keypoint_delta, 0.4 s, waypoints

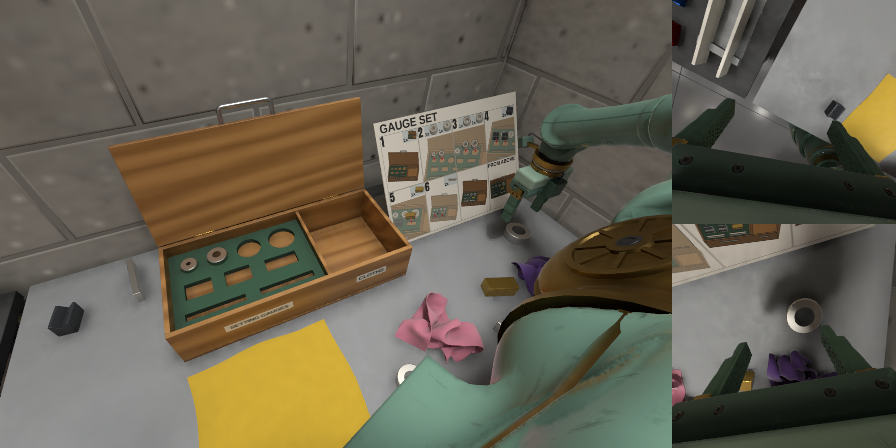R 433 505 549, -1 100 1, 92 0 39, 82. L -443 328 -39, 1 100 0, 74 0 67, 110. Base. Head -42 45. Camera 608, 0 71 71, 100 0 0

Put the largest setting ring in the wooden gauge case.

R526522511501501501501499501 L500500500 B500500500
